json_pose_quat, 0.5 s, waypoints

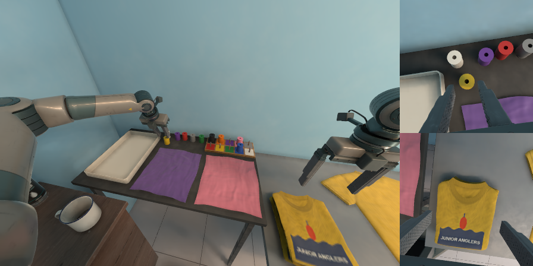R 457 -323 1009, 0 0 -100, 1 -100 0, 128. L 700 342 929, 38 -1 -93, -1 -100 0, 43. Base. Head 11 36. Camera 141 17 1381, 80 16 -58, 20 -98 0
{"right": {"position": [0.457, -0.323, 1.009], "rotation": [0.001, -1.000, -0.005, 0.000], "gripper": 0.128}, "left": {"position": [0.700, 0.342, 0.929], "rotation": [0.002, 0.981, -0.005, 0.194], "gripper": 0.043}, "base": [0.000, 0.000, 0.000], "head": [0.200, 0.621]}

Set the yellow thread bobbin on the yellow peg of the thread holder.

{"right": {"position": [0.457, -0.324, 1.009]}, "left": {"position": [0.722, 0.339, 0.876], "rotation": [0.001, 0.982, -0.005, 0.191]}}
